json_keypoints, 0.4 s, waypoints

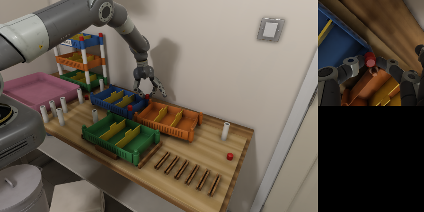R 784 21 905, 9 -11 -99, 64 -76 14, 20, tips 0 -24 175, 30 95 176, 0 19 177, -30 95 176. Camera -60 -571 1422, 74 45 -50, 53 -85 3
{"arm": {"points": [773.2, 34.7, 1023.8, 771.2, 36.3, 902.2, 796.4, 6.2, 907.8], "thumb": [0.0, -24.1, 174.8], "index": [30.3, 94.9, 176.0], "middle": [0.0, 18.7, 176.7], "ring": [-30.3, 94.9, 176.2]}}

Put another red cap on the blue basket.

{"arm": {"points": [772.8, 34.5, 1022.9, 769.5, 37.4, 901.0, 797.0, 4.5, 907.2], "thumb": [0.0, -26.4, 175.0], "index": [30.3, 95.4, 175.8], "middle": [0.0, 21.2, 176.8], "ring": [-30.3, 95.3, 176.0]}}
